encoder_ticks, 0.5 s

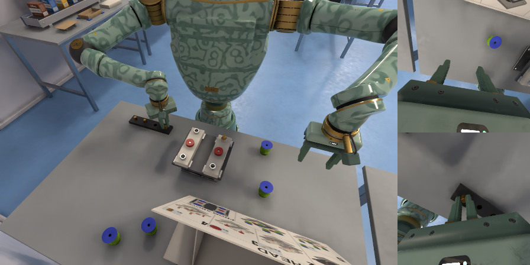R joints 77 46 -101 128 91 -95 75, 326 -165 32, 1 0 -100, 65 -76 0, 11. L joints 113 61 -115 99 124 -94 56, 479 360 168, 1 1 -100, -13 -99 -1, 62. Torso joints 352. Base. Camera 855 129 655, -63 -17 -76, -24 97 -3
2919,2566,895,3509,3086,967,2903,11,3331,2737,739,3172,3460,981,2690,62,352,0,0,2048

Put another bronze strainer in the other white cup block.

2967,2568,905,3536,3149,940,2925,0,3331,2737,739,3172,3460,981,2690,62,352,0,0,2048
